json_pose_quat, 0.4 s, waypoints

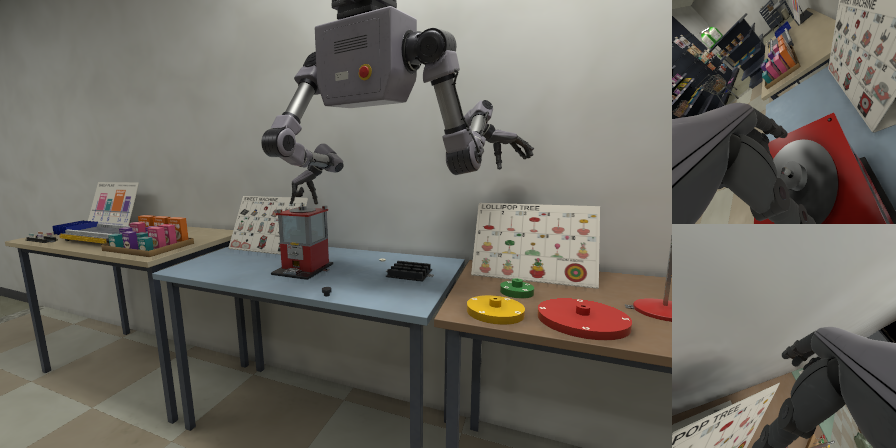R 480 -353 434, 5 -39 -92, 70 -64 30, 96, tips 15 -12 123, 26 105 124, 5 106 125, -16 106 122, -40 102 103. L 83 384 292, -4 0 -100, 41 -91 -2, 69, tips 15 12 123, 25 -100 126, 5 -44 75, -11 -40 66, -27 -38 60. Base. Camera -1174 -740 524, 78 59 -20, 60 -80 -4
{"right": {"position": [0.480, -0.353, 0.434], "rotation": [0.191, 0.905, 0.376, -0.053], "gripper": 0.096, "thumb": [0.015, -0.012, 0.123], "index": [0.026, 0.105, 0.124], "middle": [0.005, 0.106, 0.125], "ring": [-0.016, 0.106, 0.122], "little": [-0.040, 0.102, 0.103]}, "left": {"position": [0.083, 0.384, 0.292], "rotation": [0.006, -0.978, -0.208, 0.020], "gripper": 0.069, "thumb": [0.015, 0.012, 0.123], "index": [0.025, -0.100, 0.126], "middle": [0.005, -0.044, 0.075], "ring": [-0.011, -0.040, 0.066], "little": [-0.027, -0.038, 0.060]}, "base": [0.000, 0.000, 0.000]}

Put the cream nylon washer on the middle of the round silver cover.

{"right": {"position": [0.480, -0.354, 0.434]}, "left": {"position": [0.157, 0.383, 0.292], "rotation": [0.007, -1.000, 0.020, 0.015], "gripper": 0.045, "thumb": [0.015, -0.009, 0.117], "index": [0.024, -0.091, 0.125], "ring": [-0.012, -0.040, 0.065]}}
